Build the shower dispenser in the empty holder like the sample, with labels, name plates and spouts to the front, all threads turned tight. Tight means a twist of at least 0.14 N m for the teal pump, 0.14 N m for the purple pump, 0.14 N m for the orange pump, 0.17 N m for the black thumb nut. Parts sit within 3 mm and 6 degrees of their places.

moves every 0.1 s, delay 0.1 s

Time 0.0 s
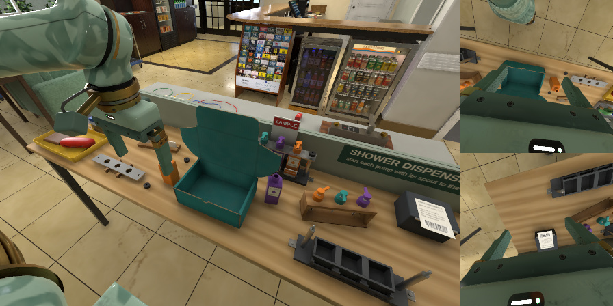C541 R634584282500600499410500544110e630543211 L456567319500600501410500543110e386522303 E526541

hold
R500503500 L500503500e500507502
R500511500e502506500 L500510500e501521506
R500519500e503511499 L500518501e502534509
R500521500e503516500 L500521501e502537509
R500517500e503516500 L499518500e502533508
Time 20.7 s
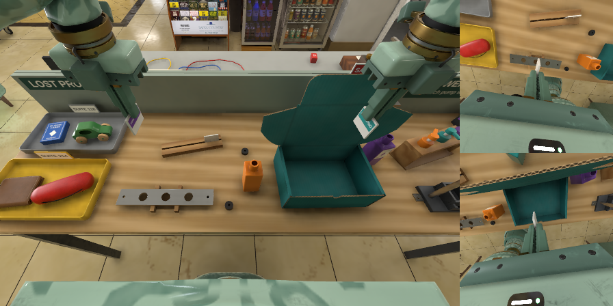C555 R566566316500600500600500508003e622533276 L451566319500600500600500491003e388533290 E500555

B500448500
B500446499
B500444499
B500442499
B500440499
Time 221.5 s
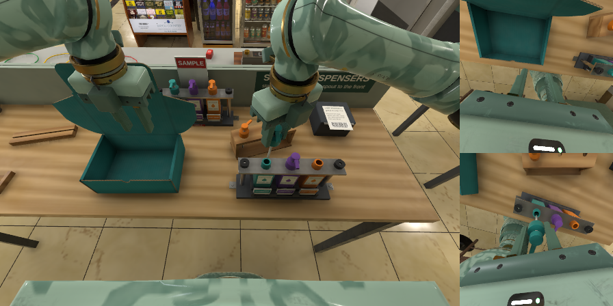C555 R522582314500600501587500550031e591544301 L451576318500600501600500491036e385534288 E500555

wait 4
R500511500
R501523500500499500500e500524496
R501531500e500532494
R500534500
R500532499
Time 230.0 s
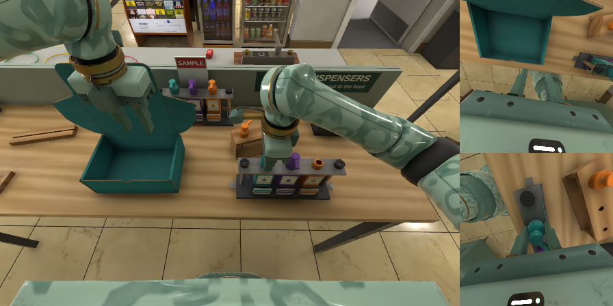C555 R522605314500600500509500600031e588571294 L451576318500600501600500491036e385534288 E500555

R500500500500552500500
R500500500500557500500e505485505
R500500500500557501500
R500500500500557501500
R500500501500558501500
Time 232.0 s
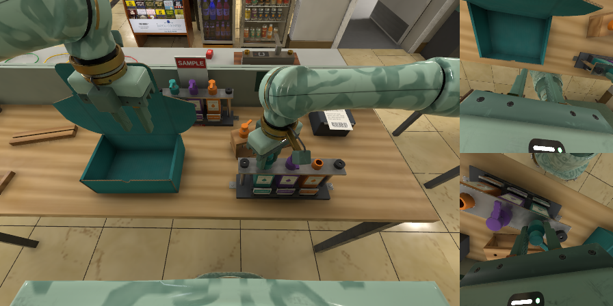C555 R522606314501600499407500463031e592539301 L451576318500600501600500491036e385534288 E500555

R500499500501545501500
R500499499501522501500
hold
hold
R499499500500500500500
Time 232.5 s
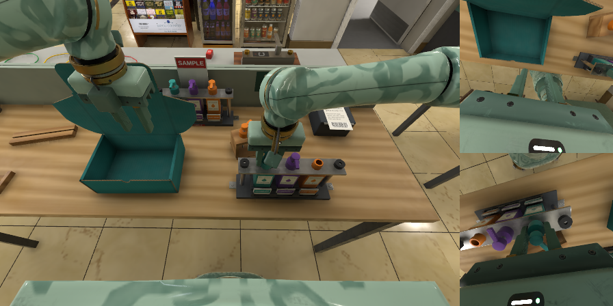C555 R522606314500600500400500502031e592536301 L451576318500600501600500491036e385534288 E500555

hold
hold
hold
R500499500500500501513
hold
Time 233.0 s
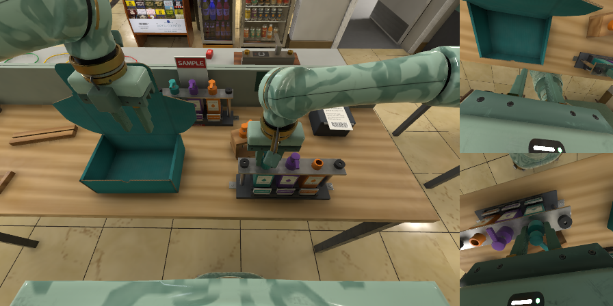C555 R522606314500600500400500502045e592536301 L451576318500600501600500491036e385534288 E500555

hold
R500500499
R500498499500496500500
R500487499501477500500e502501499
R500476499501456499500e503498499
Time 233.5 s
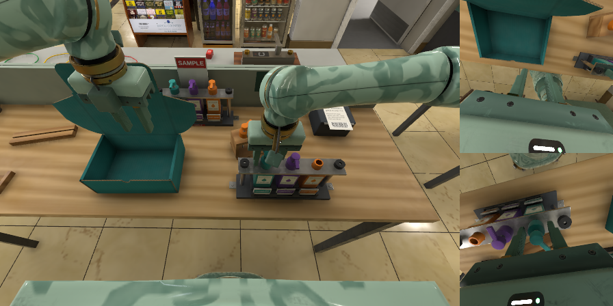C555 R522603314500600500401500488044e592536301 L451576318500600501600500491036e385534288 E500555

R500473499500446499500e502497499
R500475500500444499500e502499499
R500485500500444499500e500506500
R501495500500444499500e500514500
R500499500500444500500
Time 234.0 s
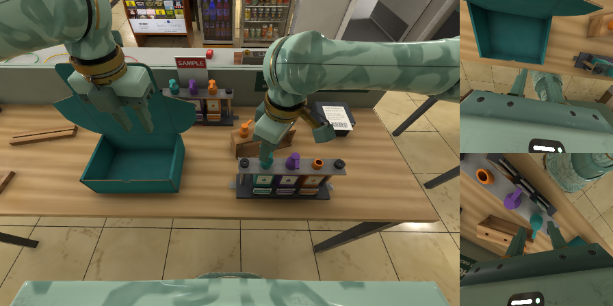C555 R522594314500600500459500409044e593538301 L451576318500600501600500491036e385534288 E500555

R500500500501444500500
R500500499501444499500
R501500499501444499500
R500500500500444499500e498520499
R500500500500444499500
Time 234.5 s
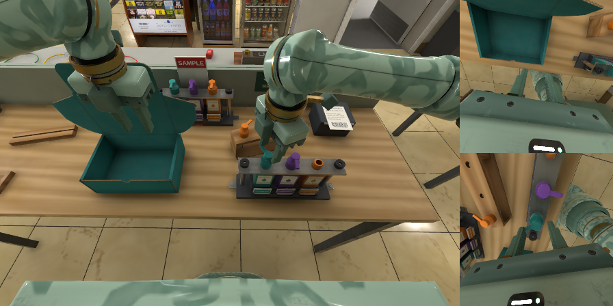C555 R522593314500600500558500419044e593547300 L451576318500600501600500491036e385534288 E500555

R500500500501444500500
R500500499501444500500e497519497
R500500499500444499500
R500502499500444499500
R500513500501444500500e494533492
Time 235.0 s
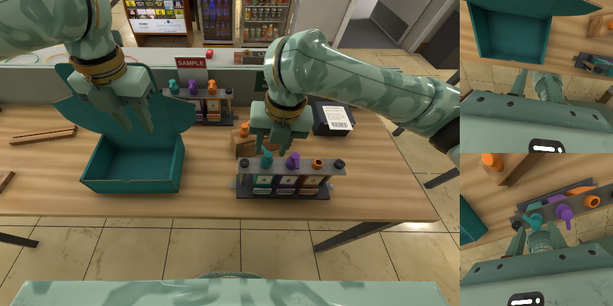C555 R522594314500600500600500510044e591556299 L451576318500600501600500491036e385534288 E500555

R500524500501444500500e494538489
R501528500501444499500e495533488
R501524500501447499500e497524490
R500514499500467500500e498514493
R499505499500488500460e499505498
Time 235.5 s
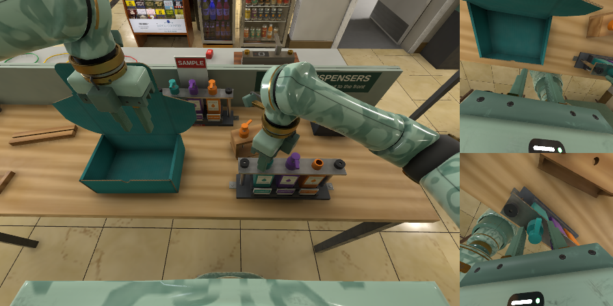C555 R522606314500600500554500584044e588572294 L451576318500600501600500491036e385534288 E500555

R500500499500498500460
R500500499500500500463
hold
R500499500500504500500
R500499500500523500500
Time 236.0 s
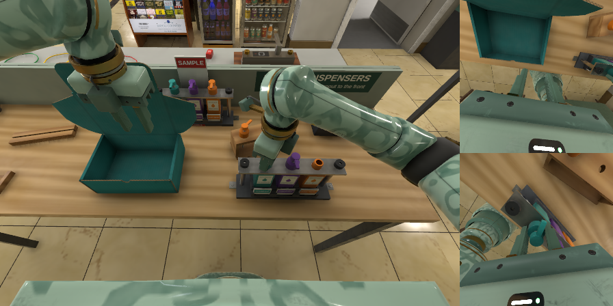C555 R522606314500600500554500584031e588571294 L451576318500600501600500491036e385534288 E500555

R500499500500544500500
R500499500500554501500e506486504
R500499500500556501500
R500499500500556501500
R500499500500555501500e504486503
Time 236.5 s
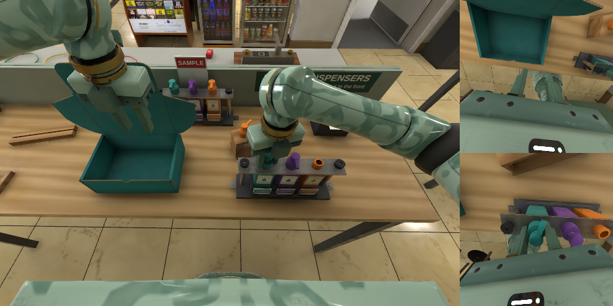C555 R522606314500600500600500507031e591563296 L451576318500600501600500491036e385534288 E500555

R500499500500555501500
R500499499500556501500
R500499499500556501500e503487503
R499499500500555501500
R499499500500555501500
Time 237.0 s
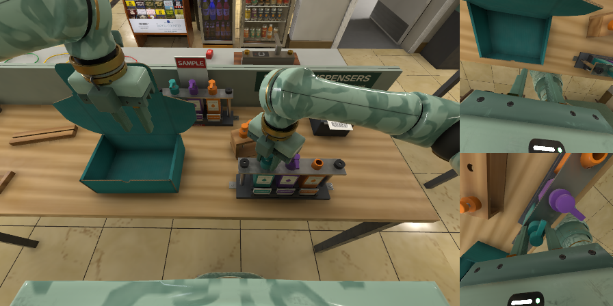C555 R522606314501600500557500418031e592556298 L451576318500600501600500491036e385534288 E500555

R499499500500556501500
R499499499500556501500e501488502
R500499499500556501500
R500499500500556501500
R500499500500556501500
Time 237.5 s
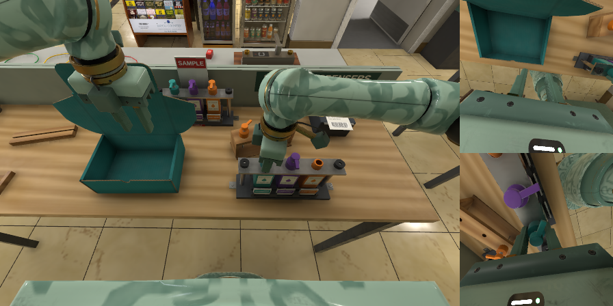C555 R522606314500600500458500409031e593548300 L451576318500600501600500491036e385534288 E500555

R499499500500555501500e500489502
R499499499501555501500
R500499499500556501500
R500499500500556501500
R500499500500556501500
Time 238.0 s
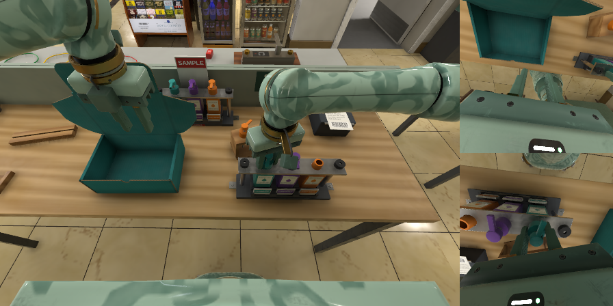C555 R522606314500600500401500490031e593541301 L451576318500600501600500491036e385534288 E500555

R499499499500555500500e499490501
R499499499500555501500
R499499500500552501500
R500498500500533501500
R500498500500512501500
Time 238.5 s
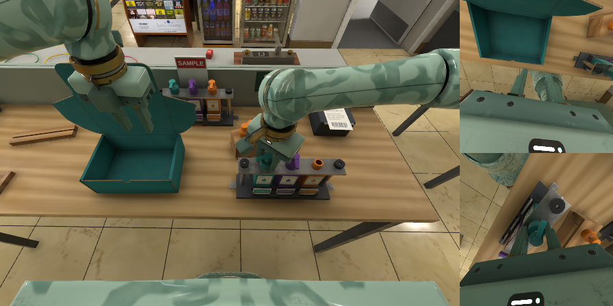C555 R522606314500600500430501571031e591535301 L451576318500600501600500491036e385534288 E500555

hold
R500499499501500500500
hold
hold
R500498500500500500513
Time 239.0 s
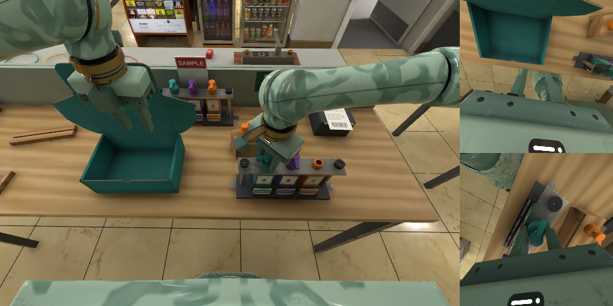C555 R522606314500600500431500572031e592535301 L451576318500600501600500491036e385534288 E500555

hold
hold
R500500499
R500498499500499500500
R500488499500495500500
R500476500500491500500
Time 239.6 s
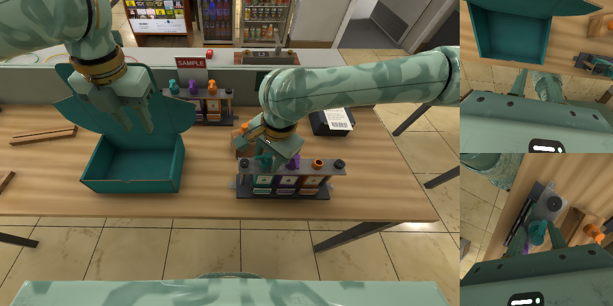C555 R522605314500600500430500571044e592534301 L451576318500600501600500491036e385534288 E500555

R500472499500489500500
R500475499500485500500
R500485500500470500500
R500495500500454499500e503512500
R500500500500446499500e501519501
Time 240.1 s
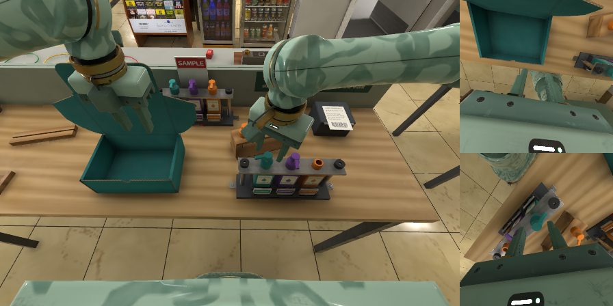C555 R522594314500600500408500539044e593531301 L451576318500600501600500491036e385534288 E500555

R500500500500444499500
R500500499500444500500
R500500499500445500500
R500500500501445499500e499519500
R500500500501444499500
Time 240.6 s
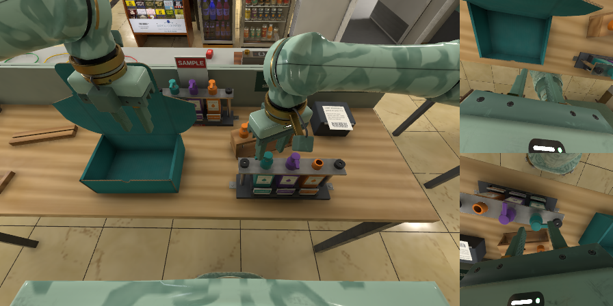C555 R522594314500600500419500441044e593540301 L451576318500600501600500491036e385534288 E500555

R500500500500444499500
R500500500500444500500
R500500499501444500500e498520498
R501500499501444500500
R500500500501445499500
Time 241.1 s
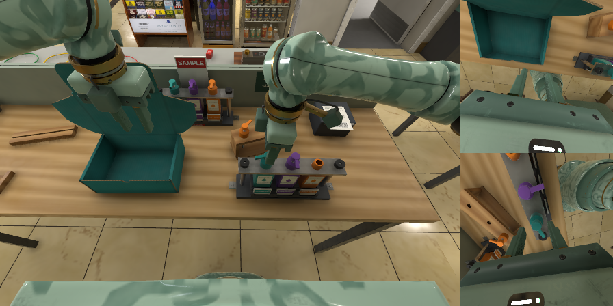C555 R522594314500600500510500401044e593550300 L451576318500600501600500491036e385534288 E500555

R500500500500445499500e495518498
R500499499500444499500
R500500500501444500500
R500500500501445500500e494519497
R500500500501445499500e495513498
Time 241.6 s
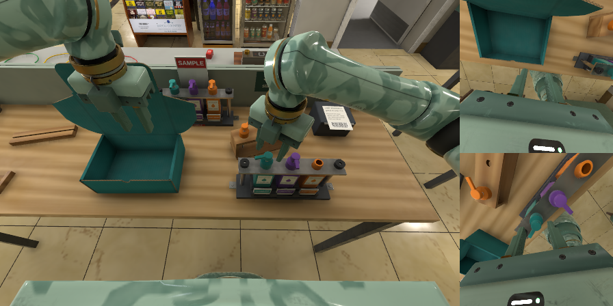C555 R522594314500600500591500458044e590560298 L451576318500600501600500491036e385534288 E500555

R500500499501444499500e498503500
R500500499500444499500e500500500
R500500500500444499500e500499500
R500499500500444500500e500500500
R500499500500444500500e501500500
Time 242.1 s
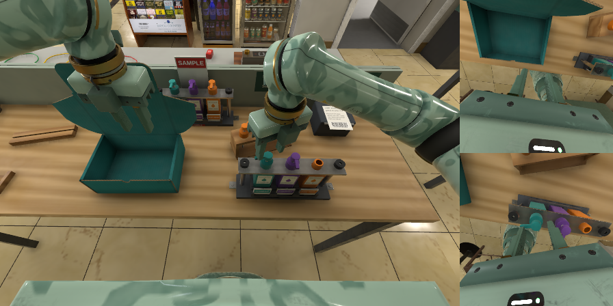C555 R522595314500600500582500557044e589561298 L451576318500600501600500491036e385534288 E500555

R500502499501445500500e500503499
R500512500501451500500e500510496
R501524500500457500500e498523491
R501528500500460499500e495532487
R500524499501463499500
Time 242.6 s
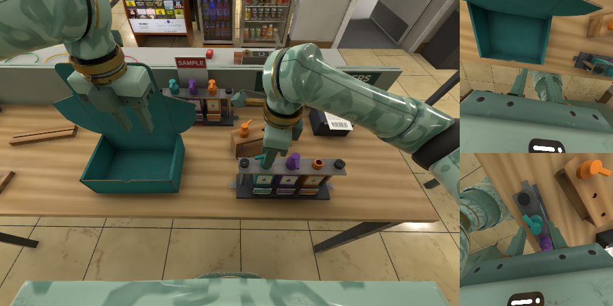C555 R522601314500600500505500600044e588569295 L451576318500600501600500491036e385534288 E500555

R500514499501477500500
R500505500500492500500
hold
R500499499500500500500
R500499499
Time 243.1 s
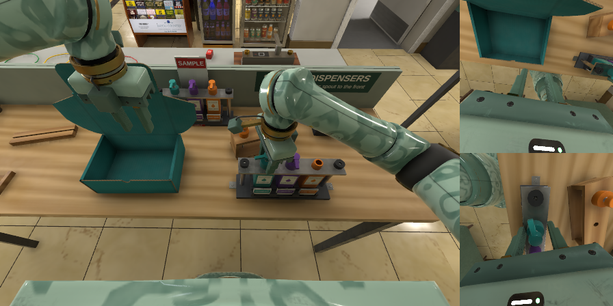C555 R522607314500600500477500597044e587574293 L451576318500600501600500491036e385534288 E500555

R500499499500500500460
R500500500500500500460
R500500500500500500460
R500500500500500500490
R500500500500504500490
